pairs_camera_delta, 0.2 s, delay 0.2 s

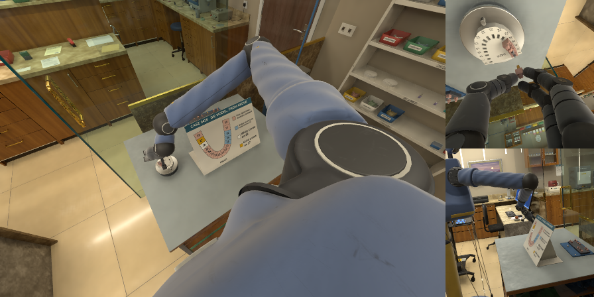R -355 33 891, -48 14 86, -84 19 -50, 3, tips 0 -15 177, 15 15 178, -15 7 177. Base. Head -45 52. Camera 1728, 0 -61 -79

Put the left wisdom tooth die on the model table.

position x=+1 y=+5 z=+4 rotation rx=+0.4 ry=+0.0 rz=+0.0 grip=-3 thumb thumb_x=+0 thumb_y=+3 thumb_z=-1 index index_x=+0 index_y=-5 index_z=-2 middle middle_x=+0 middle_y=+0 middle_z=+0 | base forward=+0 left=+0 turn_left=+0.0
